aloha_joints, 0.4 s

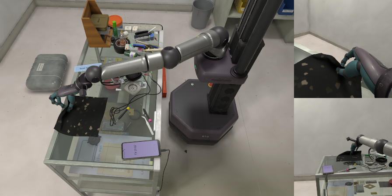R joints -40 82 -67 23 67 34 21, 813 428 769, 24 33 -91, 96 3 26, 17, tips 22 29 125, 20 37 110, 5 84 111, -13 107 122, -32 96 106. Torso joints 469. Camera 385 966 1631, 3 -58 -81, -100 -6 0
[-0.705, 1.431, -1.176, 0.400, 1.170, 0.586, 0.366, 0.18, 0.022, 0.029, 0.125, 0.020, 0.037, 0.110, 0.005, 0.084, 0.111, -0.013, 0.107, 0.122, -0.032, 0.096, 0.106, 0.469]

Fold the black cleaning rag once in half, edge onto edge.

[-0.706, 1.431, -1.176, 0.400, 1.170, 0.586, 0.366, 0.14, 0.022, 0.030, 0.125, 0.020, 0.033, 0.104, 0.005, 0.083, 0.111, -0.013, 0.107, 0.122, -0.032, 0.096, 0.106, 0.469]
